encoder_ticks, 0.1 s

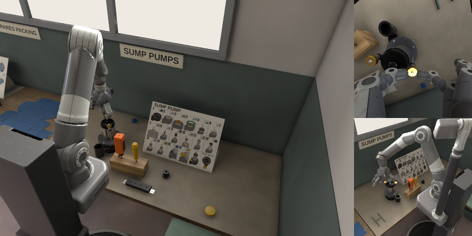R joints -2 29 26 109 -32 54 -36, 529 200 196, 0 -1 -100, 51 86 -1, 18, tips 0 -23 158, 30 107 170, 0 19 159, -30 111 168. Torso joints 789. Base. Camera -397 -571 1029, 76 28 -59, 37 -93 4
2028,2374,2348,3288,1682,2666,1635,18,0,-23,158,30,107,170,0,19,159,-30,111,168,789,0,0,2048

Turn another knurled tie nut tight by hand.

1974,2365,2281,3286,1730,2660,1901,3,0,-18,156,30,99,175,0,12,156,-30,104,173,789,0,0,2048
